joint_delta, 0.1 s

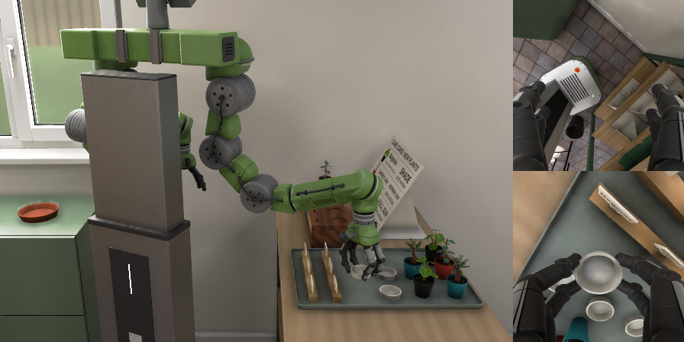R joints 86 -12 46 75 128 137 -23, 107 -589 68, 0 -1 -100, 42 91 -1, 40, tips 19 -28 146, 18 28 146, -18 28 146, -18 -29 146. L joints -10 -50 71 90 123 144 -76, 339 149 118, 0 0 -100, 87 -49 0, 126, tips 18 74 147, 18 -74 147, -18 -74 147, -18 74 147. Torso joints 759. Base. Camera -1218 -906 797, 86 41 -31, 43 -90 -1

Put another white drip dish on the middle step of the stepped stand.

R429466553517443577513486t500511497i500484495m500484496r500516495 B500500500
